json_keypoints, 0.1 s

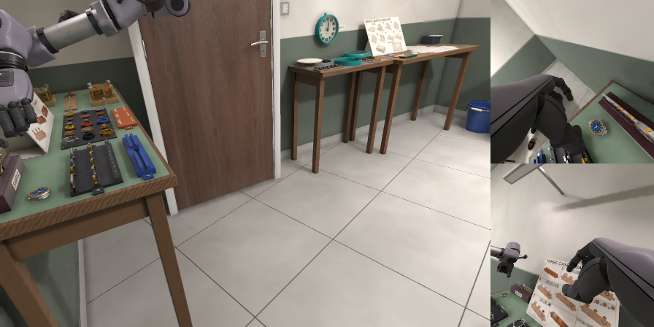R 587 -38 1163, 1 83 -56, 61 44 66, 13, tips 15 27 124, 22 66 125, 5 44 75, -11 40 66, -27 37 59. L 488 558 991, 0 0 -100, 23 -97 0, 31, tips 15 -15 110, 24 -78 111, 5 -44 74, -11 -40 66, -27 -38 60. Base. Camera 61 1135 1197, -5 -88 -47, -99 9 -6
{"right": {"points": [585.2, -137.5, 1230.1, 576.6, -45.5, 1151.8, 596.4, -31.1, 1173.3], "thumb": [14.8, 27.1, 124.1], "index": [22.1, 65.6, 125.1], "middle": [5.0, 43.6, 74.5], "ring": [-11.3, 40.2, 65.9], "little": [-26.9, 37.1, 59.4]}, "left": {"points": [488.3, 557.0, 1111.3, 494.3, 532.6, 991.2, 482.3, 582.5, 991.5], "thumb": [15.5, -14.7, 109.7], "index": [23.7, -78.4, 111.1], "middle": [5.0, -43.7, 74.5], "ring": [-11.3, -40.1, 66.3], "little": [-27.1, -38.0, 59.8]}, "base": [0.0, 0.0, 0.000]}

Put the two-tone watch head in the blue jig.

{"right": {"points": [585.7, -138.3, 1228.2, 577.1, -46.4, 1149.8, 596.9, -32.0, 1171.3], "thumb": [14.8, 26.8, 124.1], "index": [22.0, 65.8, 125.1], "middle": [5.0, 43.6, 74.7], "ring": [-11.3, 40.1, 66.6], "little": [-27.1, 37.1, 59.5]}, "left": {"points": [488.3, 557.0, 1110.3, 494.2, 532.5, 990.2, 482.4, 582.6, 990.5], "thumb": [15.5, -14.4, 109.7], "index": [23.5, -78.5, 111.0], "middle": [5.0, -43.7, 74.6], "ring": [-11.3, -40.0, 66.8], "little": [-27.1, -38.0, 59.9]}, "base": [-0.1, 0.1, 0.000]}
